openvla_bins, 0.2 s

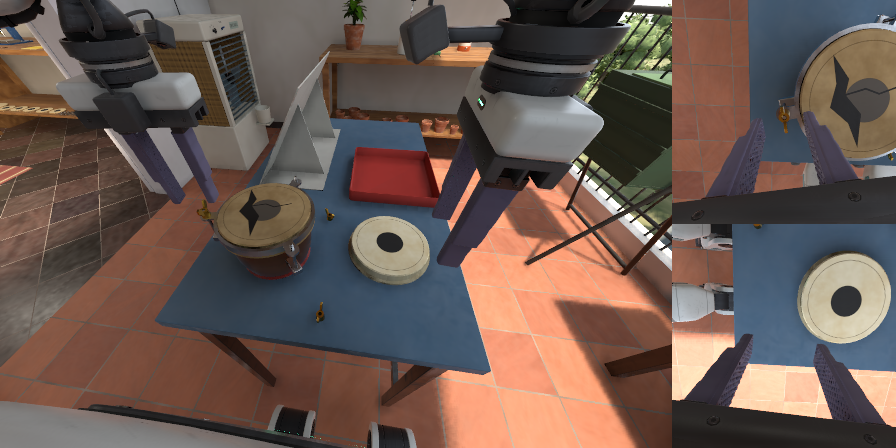R 142 10 288, 0 69 72, 22 -70 68, 70. L -235 -50 371, -1 69 72, 100 -3 4, 45. Base. Head 8 46. Camera 405, 0 -69 -72

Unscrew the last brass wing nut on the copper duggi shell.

128 128 128 128 128 128 139 128 133 133 126 127 126 89 128 128 128 128 128
